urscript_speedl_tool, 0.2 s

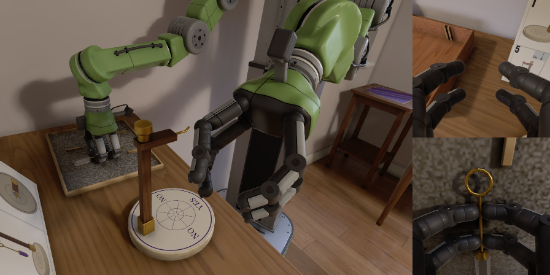R -243 427 592, 0 100 0, 66 0 -75, 1, tips 18 -9 130, 18 8 130, -18 8 130, -18 -8 130. L 36 168 194, -48 54 -70, -83 0 56, 36, tips 18 26 146, 18 -26 147, -18 -26 147, -18 26 147. Camera 430, 5 49 87, 100 -10 0

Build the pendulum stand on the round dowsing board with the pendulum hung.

speedl(in_tool([0.000, 0.000, -0.008, 0.00, 0.00, 0.00]), a=5) # right
rq_move(255) # right
set_thumb([0.000, 0.000, 0.000]) # right
set_index([0.000, 0.000, 0.000]) # right
set_middle([0.000, 0.000, 0.000]) # right
set_ring([0.000, 0.000, 0.000]) # right
speedl(in_tool([0.000, 0.000, 0.000, 0.00, 0.00, 0.00]), a=5) # left
rq_move(182) # left
set_thumb([0.000, 0.000, 0.000]) # left
set_index([0.000, 0.000, 0.000]) # left
set_middle([0.000, 0.000, 0.000]) # left
set_ring([0.000, 0.000, 0.000]) # left
